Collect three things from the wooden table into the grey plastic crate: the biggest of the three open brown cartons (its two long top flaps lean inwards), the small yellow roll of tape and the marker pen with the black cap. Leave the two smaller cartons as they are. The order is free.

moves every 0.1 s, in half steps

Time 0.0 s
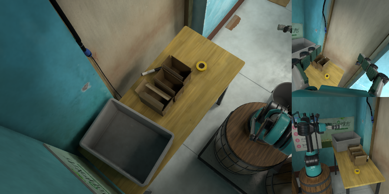C569 R603732415404512526524487596116

R500498498500500500470
R494512500
R486532503500500498500
R474558506498504496500
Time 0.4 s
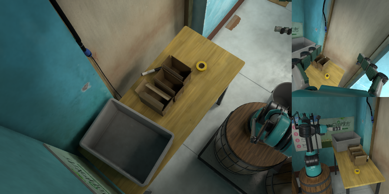C569 R600737415404513526524487596111

R465580508493506490500
R461592509491508487500
R459596509491510485500
R459598509489512485500
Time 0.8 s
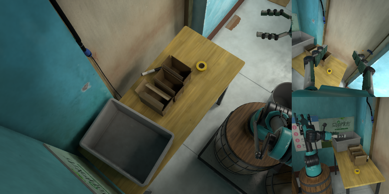C569 R591757418407523530529491595086

R459600511489512483500
R461600511489512481500
R461598511487512481500
R459598511487514481500
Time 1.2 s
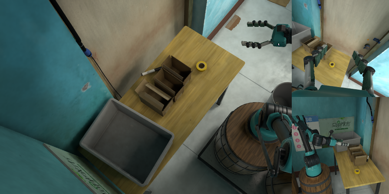C569 R582779420414537535535496593086

R459600511486514479500
R461600511488514479500
R461598511488514479500
R461598511486514479500
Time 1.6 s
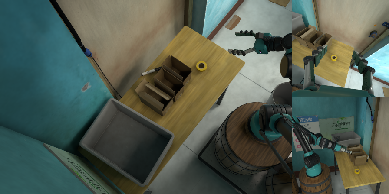C569 R573801423424552538544498590086

R461598511487514481500
R461598511487514481500
R461596511486514479500
R461596511487512481500
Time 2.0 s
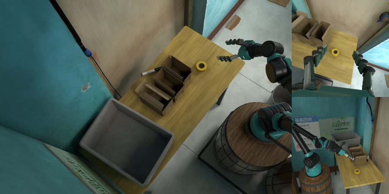C569 R564823425436566539552500585086

R459596511489512481500
R459598513489512481500
R459596511489510483500
R461596511489510485500
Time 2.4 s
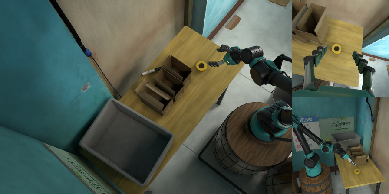C569 R555844428448576539559500580086

R461596511489510485500
R463592511489508487500
R465584510491504491500
R474566508493502492500
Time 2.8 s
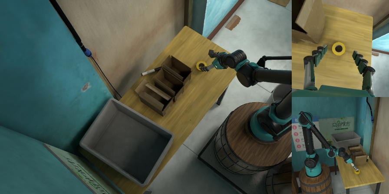C569 R547864431456582537564500577086

R484546507
R492526505
hold
R500500498
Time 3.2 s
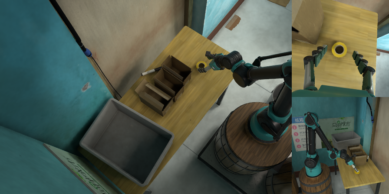C569 R545869432457583536564500577086

hold
hold
R500496500
hold
R500500500
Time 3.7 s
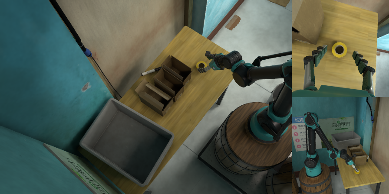C569 R545869432457583536564500577086

R496516502
R490528505
R490532505
R492528505
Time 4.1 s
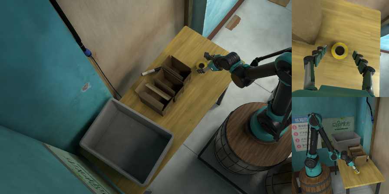C569 R544875433457583536564500577086

R492522505500500500500
R494518502
hold
R500500500
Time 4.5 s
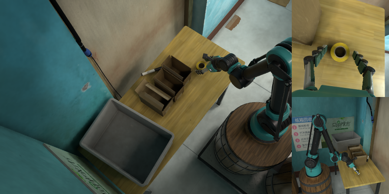C569 R542879434457583536564500577086

R500498500500500500464
hold
hold
hold
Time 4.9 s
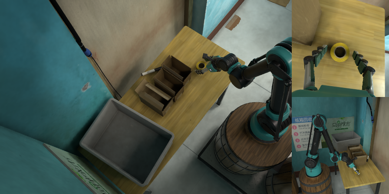C569 R542879434457583536564500577086

hold
hold
hold
hold
